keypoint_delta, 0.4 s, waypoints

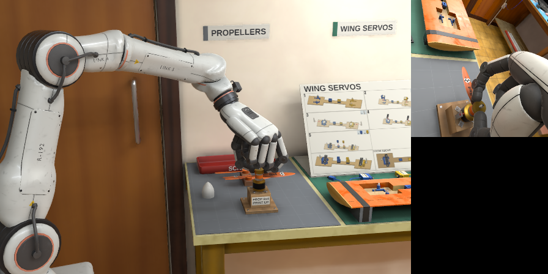R 124 427 1044, 0 100 -1, 82 -1 -58, 2, tips 20 48 153, 38 80 156, 9 62 91, -14 58 80, -31 59 73. Camera 517, -1 29 96, 100 3 0

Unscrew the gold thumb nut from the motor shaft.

R503499499500500494498500509t510520491i492485490m500501499r499502499l500500499
